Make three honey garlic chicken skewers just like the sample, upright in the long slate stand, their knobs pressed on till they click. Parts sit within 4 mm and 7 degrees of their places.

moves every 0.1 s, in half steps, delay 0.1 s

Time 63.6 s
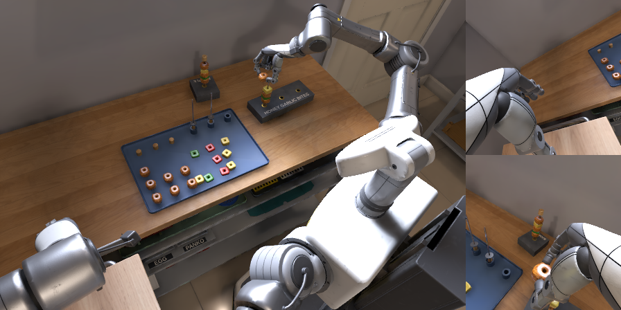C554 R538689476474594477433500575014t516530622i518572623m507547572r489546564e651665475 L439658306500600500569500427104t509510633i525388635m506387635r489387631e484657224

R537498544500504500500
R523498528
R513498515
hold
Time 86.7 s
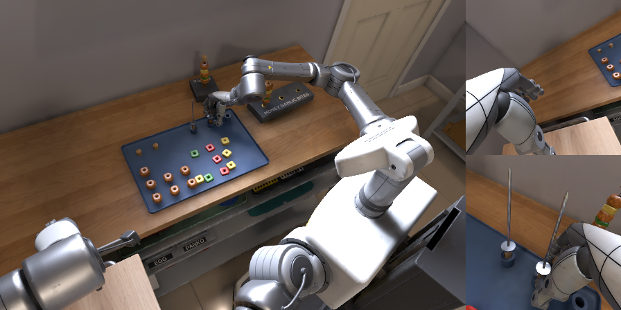C554 R493730460474594478435500576009t517532622i518569624m507547580r489543572e607691478 L439658306500600500569500427104t509510633i525388635m506387635r489387631e484657224

hold
hold
hold
hold
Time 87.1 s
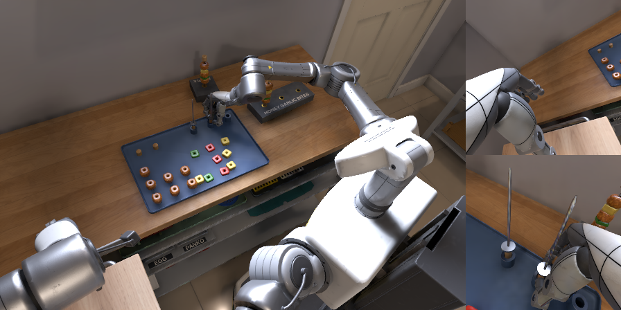C554 R493730460474594478435500576009t517532622i518569623m507547580r489544572e607691478 L438658306500600500569500427104t509510633i525388635m506387635r489387631e484657224

hold
hold
hold
Rt500503500i500496500
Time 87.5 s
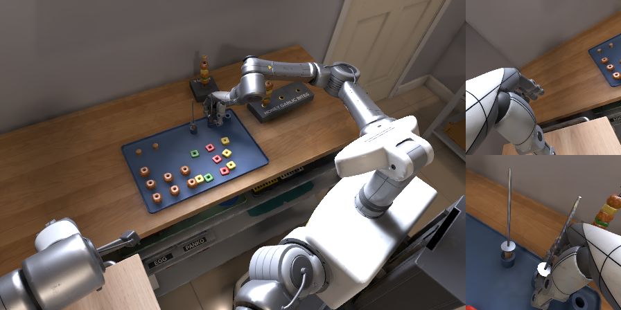C554 R493730460474594478435500576009t517532622i518569623m507547580r489544572e607691478 L438658306500600500569500427104t509510633i525388635m506387635r489387631e484657224

Rt500504500i500495500
Rt501504500
Rt501504500i501495500
Rt501504500i501495500
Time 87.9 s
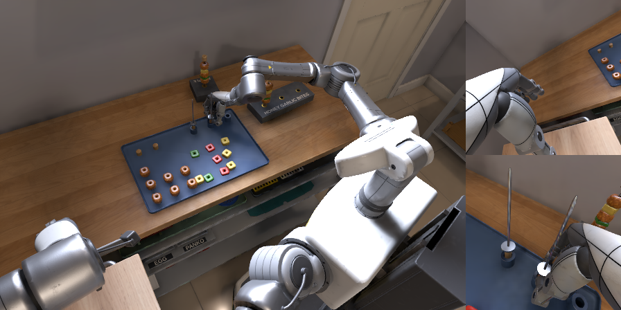C554 R493730460474594478435500576004t517536622i518565624m507547580r489544572e607691478 L438658306500600500569500427104t509510633i525388635m506387635r489387631e484657224

Rt501504500i501495500
Rt500502499i500498498
Rt500505498i500495497m500500498r500500497
Rt501509497i502491495m500500496
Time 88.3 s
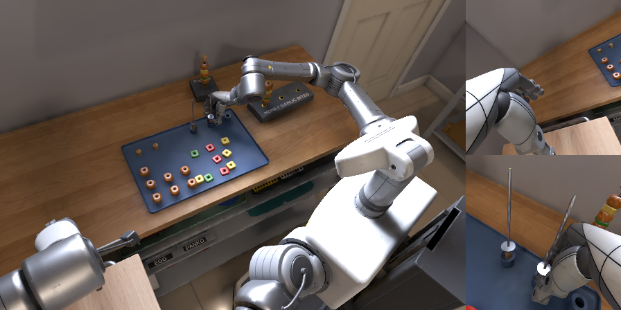C554 R493730460474594478435500576000t518538622i519563624m507547580r489544572e607691478 L438658306500600500569500427104t509510633i525388635m506387635r489387631e484657224

Rt501509497i502491496r500500497
R501484499t501509497m500500497r500500497
R503462500t501509497i501491496m500500497r500500497
R507446507t501509497m500500497r500500497
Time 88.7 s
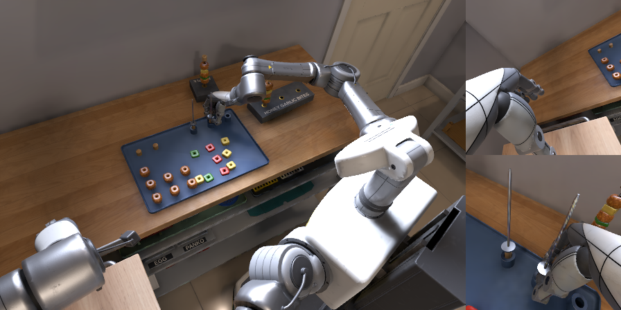C554 R493729460474594478435500576000t518539622i520562623m507547576r489544568e607691478 L438658306500600500569500427104t509510633i525388635m506387635r489387631e484657224

R510440518t501509497m500500497r500501497
R519446539t500509497m500500497r500501497
R532460565
R544474584500500500500t500509497m500500497r500501497
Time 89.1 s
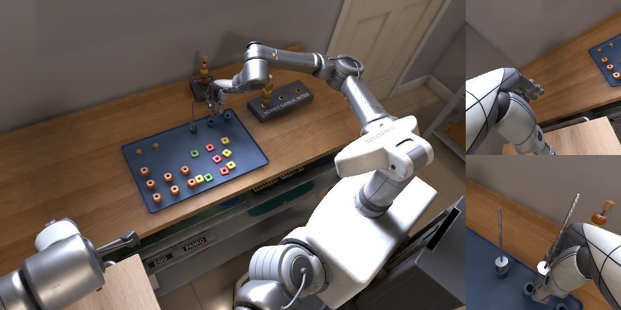C554 R495718465474594478435500576000t518539622i519562623m507547572r489544564e609684479 L438658306500600500569500427104t509510633i525388635m506387635r489387631e484657224

R550484592e550498501
R556488589
R565490584t500509497m500502499r500501499
R578492575
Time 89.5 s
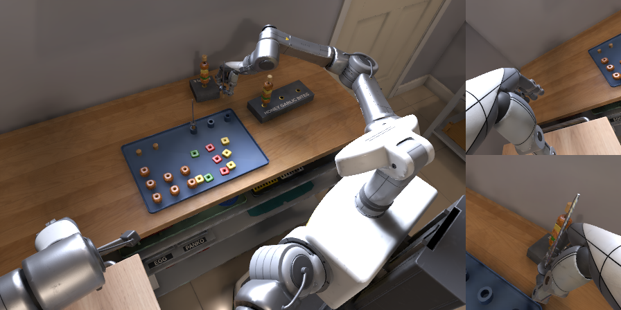C554 R505713483474594478435500576000t518539622i519562623m507547569r489545561e621682480 L439658306500600500569500427104t509510633i525388635m506387635r489387631e484657224

R587492564
R597496547
R603500531
R607502514
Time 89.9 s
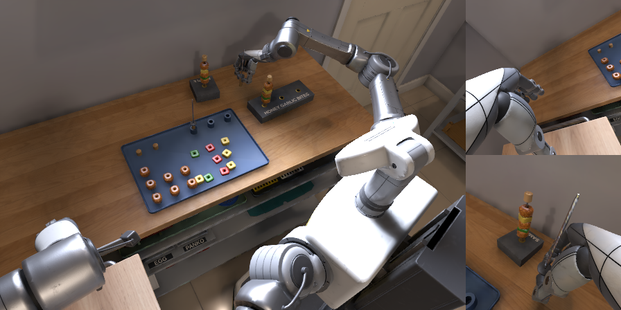C554 R523712498474594478435500576000t518539622i519562623m507549568r489546560e638680478 L439658306500600500569500427104t509510633i525388635m506387635r489387631e484657224

R606502501
R605506488
R604510481
R592514479
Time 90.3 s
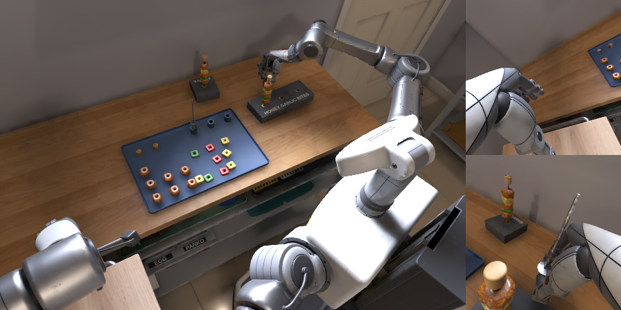C554 R546713499474594478436499576000t518539622i519562623m507549568r489546560e660675471 L439658306500600500569500427104t509510633i525388635m506387635r489387631e484657224

R572520481
R547522487
R526520493
R513516496
